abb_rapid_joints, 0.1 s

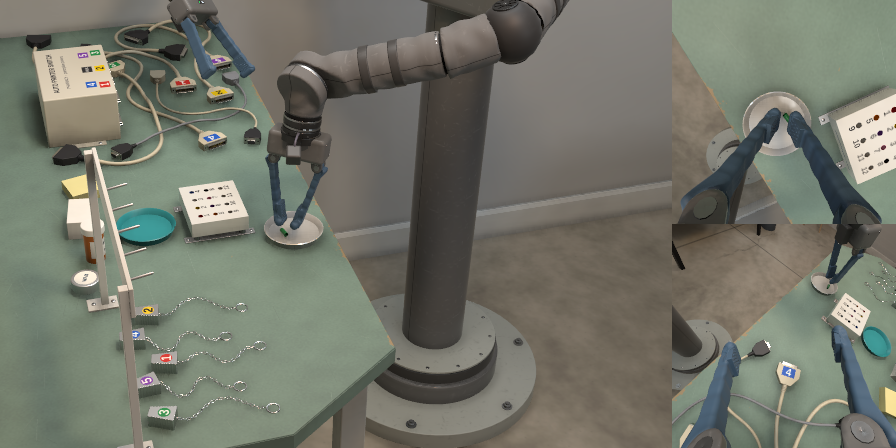R joints 26 72 -34 113 134 -68 110, 453 -241 147, 14 77 -62, 92 13 38, 124. L joints 86 18 -105 74 104 -80 -75, 644 75 41, 18 0 -98, 38 -92 7, 11. Camera 1866 1102 1128, -66 -50 -57, -62 79 3
T_ROB_R: MoveAbsJ [26.3,72.2,-34.4,113.3,133.8,-67.9,110.1], vmax, fine, tool0;
T_ROB_R: g_MoveTo 124.0;
T_ROB_L: MoveAbsJ [85.8,17.6,-105.0,73.8,103.9,-80.1,-74.7], vmax, fine, tool0;
T_ROB_L: g_MoveTo 11.0;

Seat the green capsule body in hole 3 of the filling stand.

T_ROB_R: MoveAbsJ [26.3,72.3,-34.4,113.2,133.8,-67.9,110.0], vmax, fine, tool0;
T_ROB_L: MoveAbsJ [87.2,11.5,-108.3,63.8,113.1,-85.9,-47.7], vmax, fine, tool0;
